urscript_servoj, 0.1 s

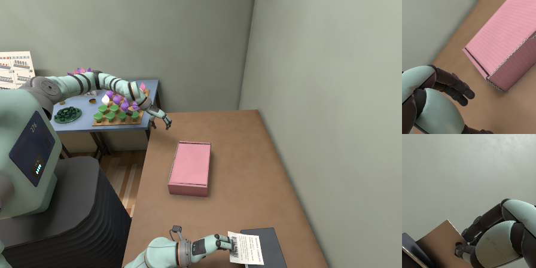R joints 11 33 -14 103 -43 -39 93, 575 -328 122, 83 -16 -53, 52 -11 85, 0, tips 13 35 103, 17 43 104, 2 41 104. L joints 35 68 -33 128 74 -81 63, 441 226 137, 1 0 -100, -94 35 -1, 46, tips 13 -10 104, 17 -69 105, 3 -69 106. Torso joints 273. Base. Camera 453 -484 725, 18 71 -68, 97 -26 -1
servoj([0.1974, 0.5764, -0.2452, 1.7929, -0.7473, -0.6734, 1.6174]) # right
rq_move(255) # right
set_thumb([0.013, 0.035, 0.103]) # right
set_index([0.017, 0.043, 0.104]) # right
set_middle([0.002, 0.041, 0.104]) # right
servoj([0.6112, 1.1891, -0.5696, 2.2342, 1.2944, -1.4121, 1.1037]) # left
rq_move(110) # left
set_thumb([0.013, -0.010, 0.104]) # left
set_index([0.017, -0.069, 0.105]) # left
set_middle([0.003, -0.069, 0.106]) # left
set_torso([0.273])
set_base([0.000, 0.000, 0.0000])

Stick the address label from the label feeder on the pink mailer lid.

servoj([0.1622, 0.6320, -0.2501, 1.9277, -0.6132, -0.7660, 1.5576]) # right
set_thumb([0.016, 0.059, 0.089]) # right
set_index([0.017, 0.026, 0.095]) # right
set_middle([0.004, 0.032, 0.099]) # right
servoj([0.6117, 1.1858, -0.5717, 2.2297, 1.2931, -1.4110, 1.1008]) # left
rq_move(108) # left
set_middle([0.003, -0.069, 0.105]) # left
set_base([0.000, 0.000, 0.0001])
